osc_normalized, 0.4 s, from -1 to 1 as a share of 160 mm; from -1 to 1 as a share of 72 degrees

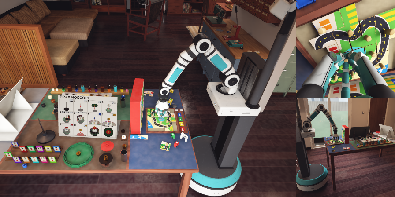R 529 28 813, 1 1 -100, 95 31 2, 6, tips 0 -11 147, 11 -3 146, 7 9 147, -6 9 147, -10 -4 146. Base. Camera 680 1213 1880, -3 -80 -60, -100 2 2

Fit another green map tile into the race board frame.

[0.001, -0.002, -0.010, 0.000, 0.000, 0.000, 0.87, 0.000, -0.100, 0.051, 0.122, -0.044, 0.074, 0.076, 0.114, 0.077, -0.076, 0.105, 0.077, -0.111, -0.033, 0.069, 0.000, 0.000, 0.000]
